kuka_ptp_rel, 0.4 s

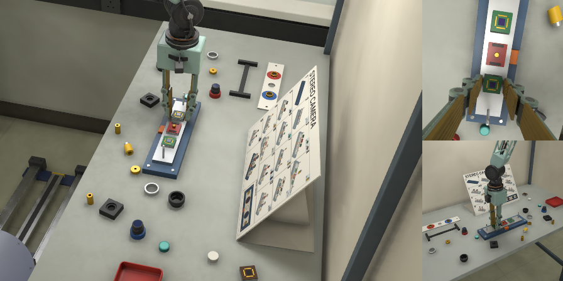R joints -31 46 112 0 22 121, 639 373 857, 0 0 -100, -100 0 0, 45. Torso joints 165. Base. Camera 889 -829 1851, -9 74 -67, 98 19 8

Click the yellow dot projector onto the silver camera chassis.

PTP_REL {A1 1.98, A2 -3.95, A3 7.34, A4 13.94, A5 -9.29, A6 -15.94}
GRIP(38.2)
